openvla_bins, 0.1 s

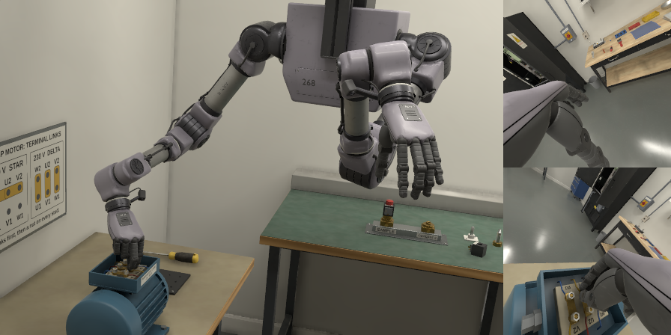R -306 246 1604, -7 96 26, 55 25 -80, 0, tips 15 39 124, 21 53 125, 5 56 125, -12 43 56, -28 40 51. L 249 23 1096, -8 96 26, -24 -27 93, 96, tips 15 12 123, 26 -105 124, 5 -106 125, -16 -106 122, -40 -102 103. Base. Camera 883, 7 -96 -26

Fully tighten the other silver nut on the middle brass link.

128 128 129 127 144 133 0 128 128 128 128 128 128 128 128 128 128 128 128 128 128 128 128 128 128 128 128 128 255 128 128 128 128 128 128 128 128 128 128 128 128 128 128 128 128 128 128
